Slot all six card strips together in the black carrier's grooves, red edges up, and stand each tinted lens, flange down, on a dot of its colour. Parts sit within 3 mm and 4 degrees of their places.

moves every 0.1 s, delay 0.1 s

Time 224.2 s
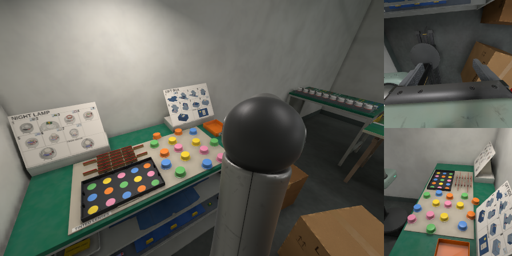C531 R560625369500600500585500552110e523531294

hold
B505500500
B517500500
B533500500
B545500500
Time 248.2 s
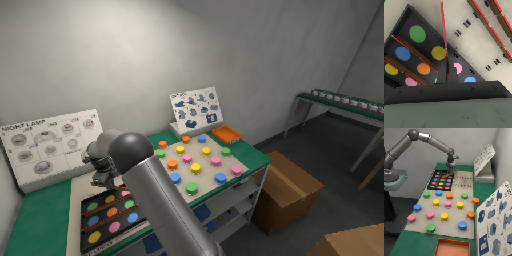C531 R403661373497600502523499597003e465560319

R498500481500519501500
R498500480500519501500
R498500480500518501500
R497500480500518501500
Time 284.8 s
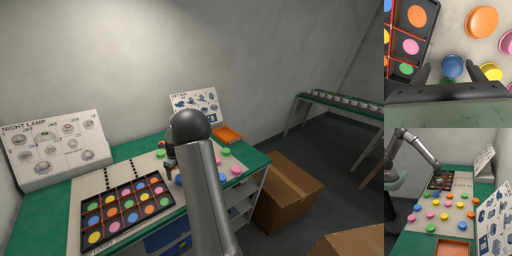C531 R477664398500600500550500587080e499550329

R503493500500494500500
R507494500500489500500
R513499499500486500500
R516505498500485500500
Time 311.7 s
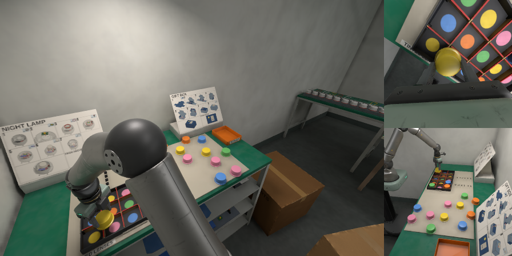C531 R411657334500600500524500597057e476544303

R483508486
R491506491
R496503496
hold
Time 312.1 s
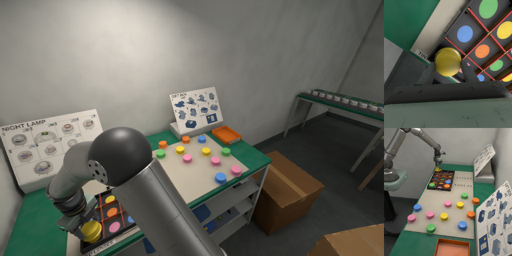C531 R402661327500600500524500597057e470547302

hold
hold
R501504500
R501509500
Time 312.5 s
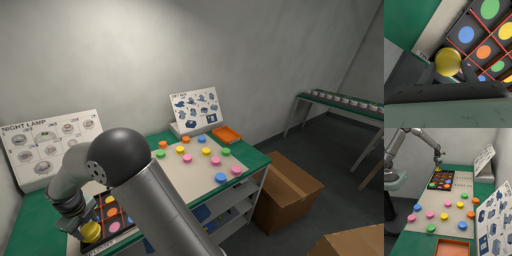C531 R402661327500600500524500597057e469547302

R500514500
R500516500
R500515501e492506500
R500512501
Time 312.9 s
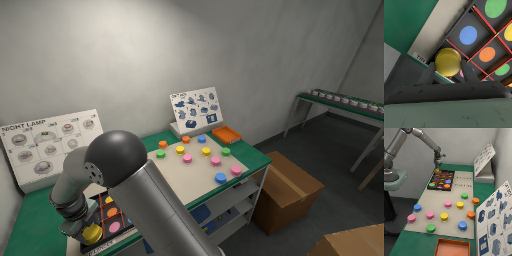C531 R403668327500600500524500597057e466550303

R500507500
hold
R500501500
hold
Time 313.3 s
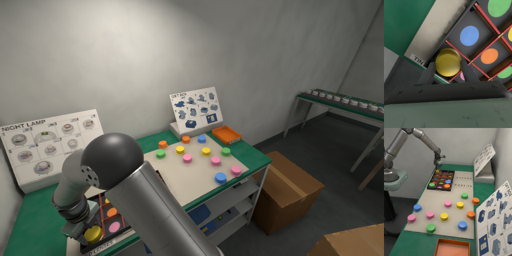C531 R403670327500600500524500597057e465551303

hold
R500500500500500500510
R500500500500500500506
R500499500
R500494500
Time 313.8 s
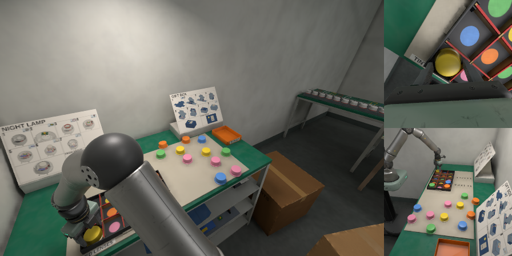C531 R403670327500600500524500597063e465551303

R500488501
R504482505
R509480510
R517486520
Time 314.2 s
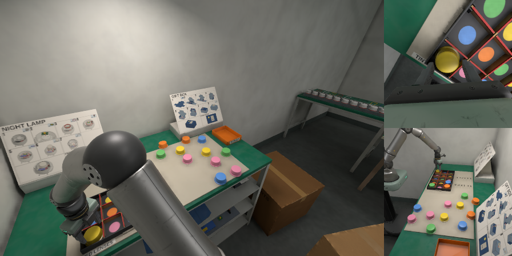C531 R404664329500600500524500597063e470547302

R524493531500500500517
R530498538
R533500540
R535500542
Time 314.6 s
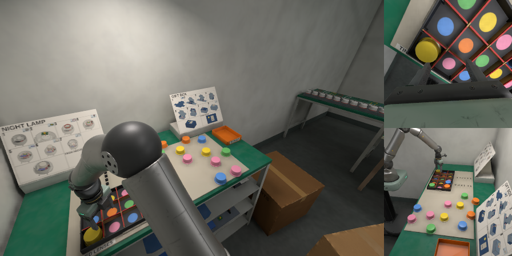C531 R413661341500600500524500597080e475546306

R535500543
R534500542
R534501542
R534500542
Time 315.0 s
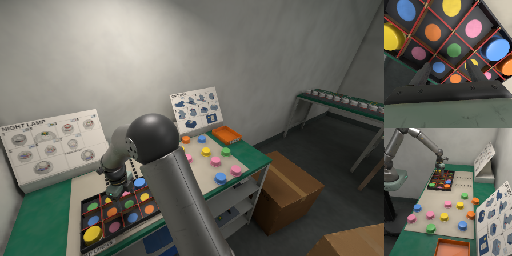C531 R431661362500600500524500597080e484546315

R534500542
R534500542
R534500542
R534500542
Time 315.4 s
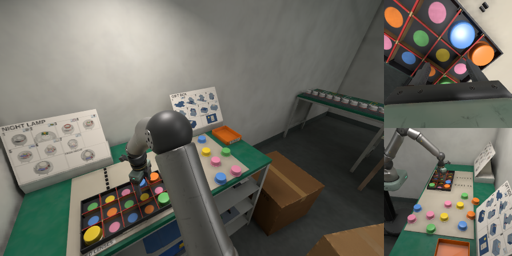C531 R446661381500600500524500597080e490549324

R534500542
R534500542
R534500542
R534500542
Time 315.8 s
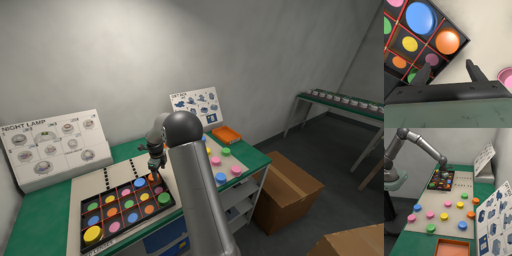C531 R461661400500600500524500597080e497554333

R534500542
R534500542
R534501542
R533501541
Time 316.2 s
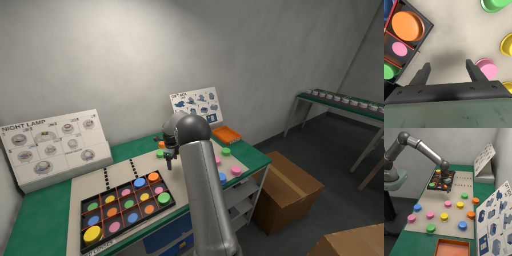C531 R475661416500600500524500597080e501561341

R532501539
R527504533
R521508526
R513508517
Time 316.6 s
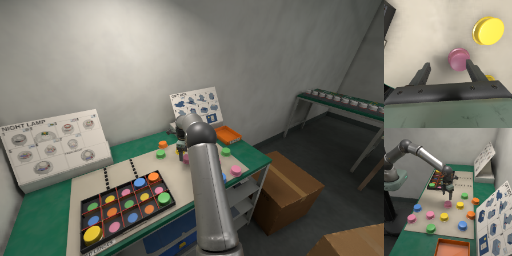C531 R489662435500600500524500597080e508575352

R508505510
R503502504
R501501501
hold
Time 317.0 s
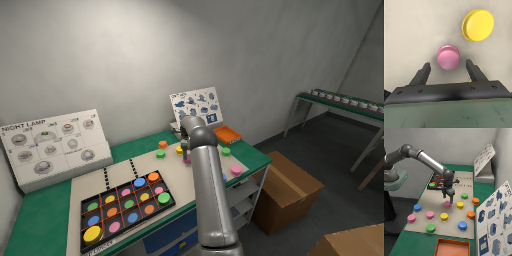C531 R493664439500600500524500597080e509578354

hold
R499506501
R499512501
R500515501
R500513500
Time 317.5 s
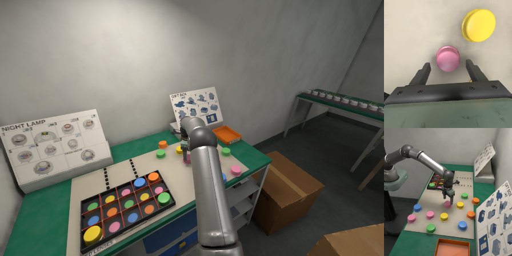C531 R493667439500600500524500597080e509579355

R500509500
R500504500
hold
hold
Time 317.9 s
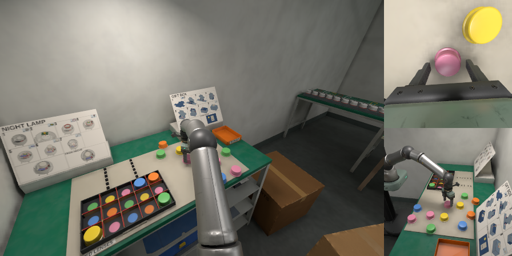C531 R493671439500600500524500597080e509581356

R500500500500500500473
hold
hold
hold
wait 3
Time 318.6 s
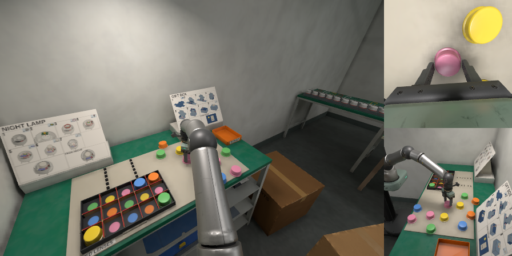C531 R493671439500600500524500597057e509581356

hold
R500500500500500500495
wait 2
R500493500
R499484500
R497474498
R494469495
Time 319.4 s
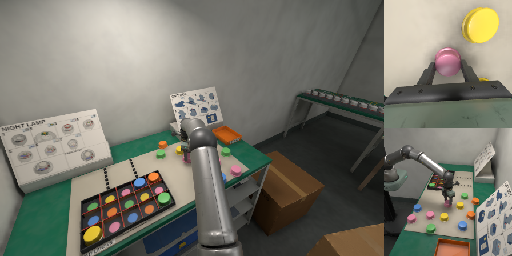C531 R492666439500600500524500597057e508577354

R485475488
R476486481
R467494475
R462498471
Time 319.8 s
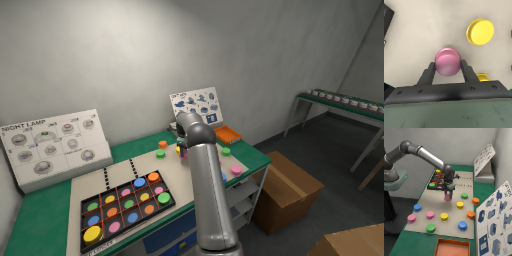C531 R484657432500600500524500597057e504569348

R460500469
R459500468
R459500468
R460500469
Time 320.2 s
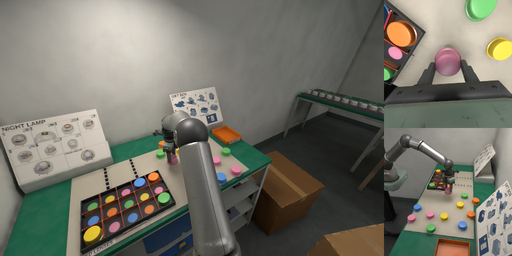C531 R466657418500600500524500597057e496562340

R460500470
R460500469
R460500469
R460500469
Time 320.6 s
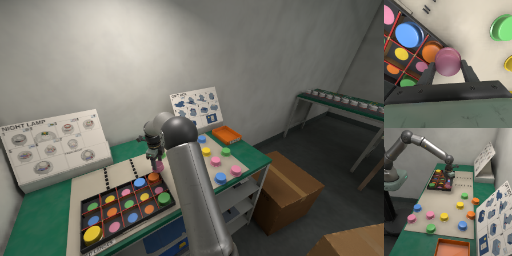C531 R450657406500600500524500597057e491559335

R459500469
R459500469
R461500469
R463501471
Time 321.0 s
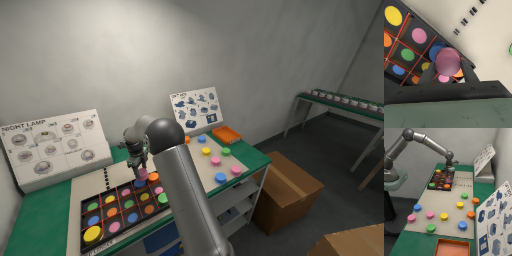C531 R430657390500600500524500597057e480557328

R468505476
R475509481
R483509487
R490506492
